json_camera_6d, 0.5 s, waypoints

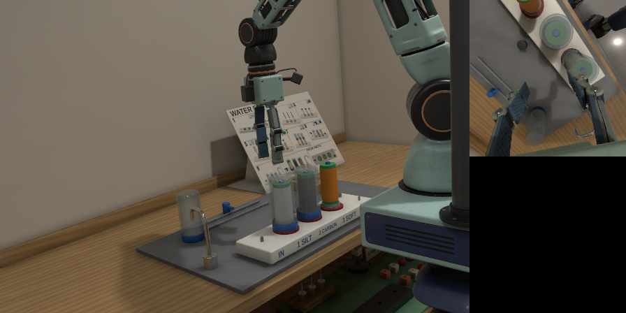R 84 -11 1229, 11 97 23, 35 18 -92, 70. Base. Camera 1353, -11 -97 -22
{"arm": {"position": [0.084, -0.011, 1.229], "rotation": [0.932, -0.182, 0.314, 0.345, 0.176, -0.922], "gripper": 0.070}, "base": [0.000, 0.000, 0.000]}

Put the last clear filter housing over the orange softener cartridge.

{"arm": {"position": [0.010, 0.007, 1.240], "rotation": [0.413, -0.254, 0.875, 0.904, -0.002, -0.427], "gripper": 0.070}, "base": [0.000, 0.000, 0.000]}
